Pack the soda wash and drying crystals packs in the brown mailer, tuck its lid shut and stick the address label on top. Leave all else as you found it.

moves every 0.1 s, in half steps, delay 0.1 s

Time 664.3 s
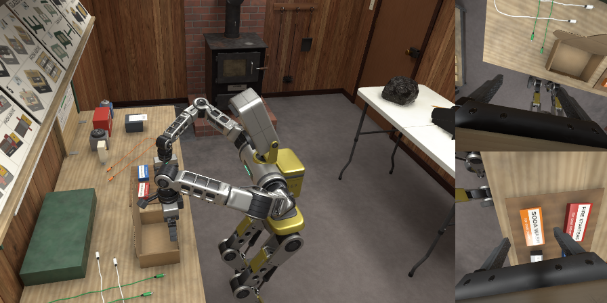C535 R430783586500600500404500471089e470710643 L455722452500600500475500597110e524686443

R498506504
hold
hold
R500518500
R500536500
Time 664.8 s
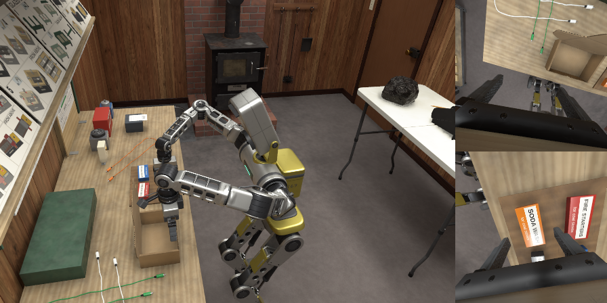C535 R429786588500600500403500476089e470713644 L455722452500600500475500597110e524686443

R500552500
R498560500
R498554500
R498540500
R500520500
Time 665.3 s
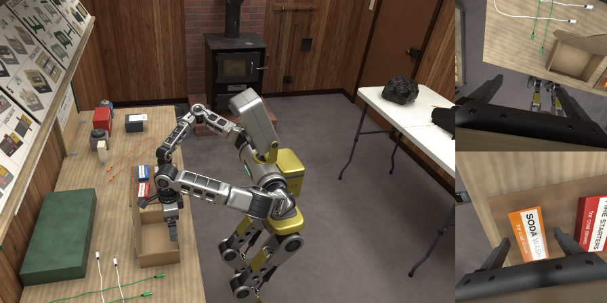C535 R429799588501600500403501476089e468718643 L455722452500600500475500597110e524686443

hold
R500500500
R500500500500500500460
R500500500500500500460
R500500500500500500460
R502500500500500500460
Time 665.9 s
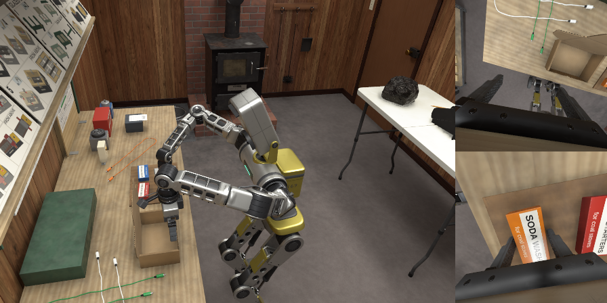C535 R429801588500600500403500476054e467719643 L455722452500600500475500597110e524686443

R500500500500500500490
R500500500500500500490
R500500500500500500490
hold
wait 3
R500480500 L498504496500490500495
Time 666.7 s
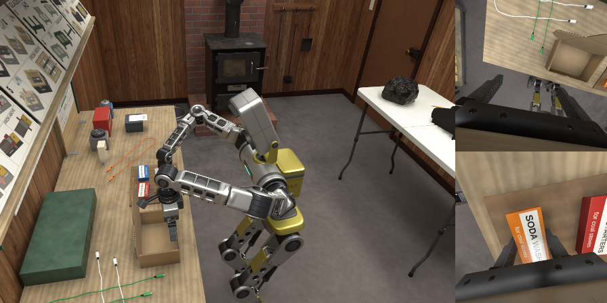C535 R429801588500600500403500476055e467719643 L455722452500600500475500597110e524686443

R500458500 L496508492502480500489
R500434498500490500500 L494512490502472498500
R500418498500480500500e514468507 L494514490502468498494
R500416492500472500500e510466500 L494514490502468498500
R501428480500466500500e502472492 L494512490502468500494
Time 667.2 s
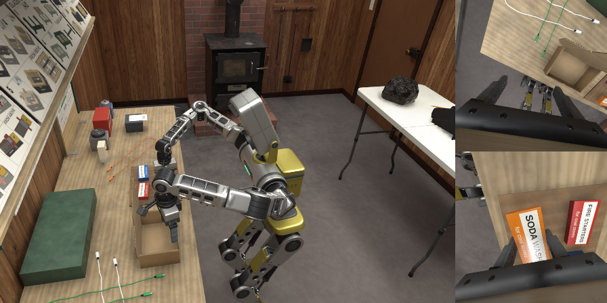C535 R429786588500600500406500466055e470715644 L454725449501600501454499589093e523687443

R502452454500464500500e485478469 L494514490500468500500
R503474432500464500500 L494514490500468498494
R506490418502464500500 L494514490502468498500
R506498410500464500500 L493512490502468500495
R505500408498464500500 L495512488502468500500
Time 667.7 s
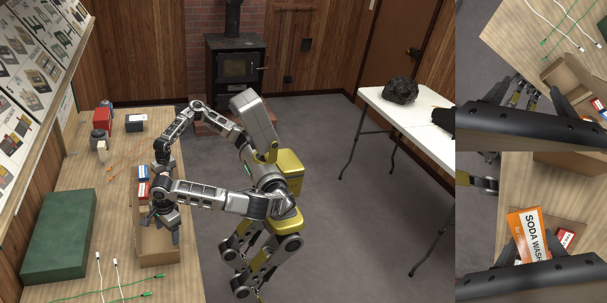C535 R430777572500600501422501437055e465709635 L452728447501600503429499571076e522688443

R506500410500462500500 L494512490502468498494
R506500412500462500500e476494423 L494512490502468498500
R506500410498464500500 L494512492502470500494
R506500412498464500500 L494512490502470500500e496512492
R504500412500464502500 L494512490502468498494e492518492
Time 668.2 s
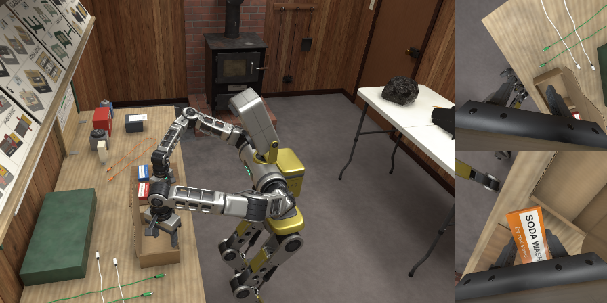C535 R432777547501600500449501414055e458709615 L451732444501600505412498547064e522689442

R504500412500464502500 L494512490502468498500e494514494
R506500412500464500500 L494512490500468498495
R506498412498464500500 L494512492500468500500
R506500412498464500500 L492514492502468500494
R506500410500464500500 L494514490502468500500
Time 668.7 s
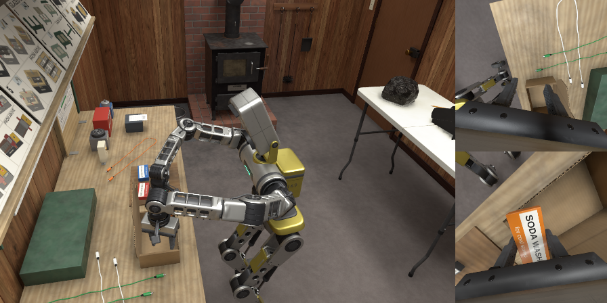C535 R433777523500600500481500402055e456712593 L449735441500600506402499518047e520692441

R507500408500464502500 L495514488502468498493
R504500410500464502500 L495512488502468498500
R504498414498466500500 L493512490502470500496
R505500432498474500500 L492512492502474500500e496514492
R502500454500482502500 L494510492500478500500e494518490
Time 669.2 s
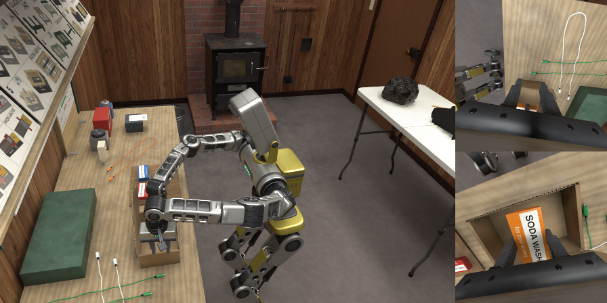C535 R435777500501600500513500401055e462718568 L447738438499600508401500489036e519694440

R501500476 L498506496500486500500
hold
hold
R498498502 L500498500
hold
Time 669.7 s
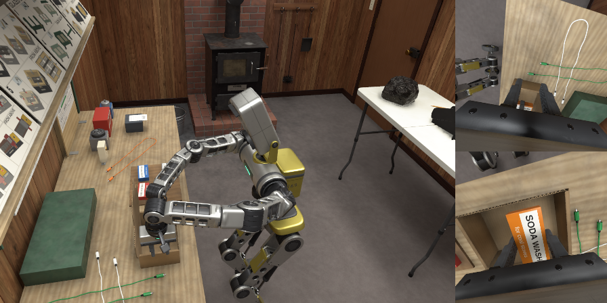C535 R435778495500600500519500402055e466720560 L447740438498600509402500481036e519696439

hold
R494518498
R490542498
R492570498
R496586500
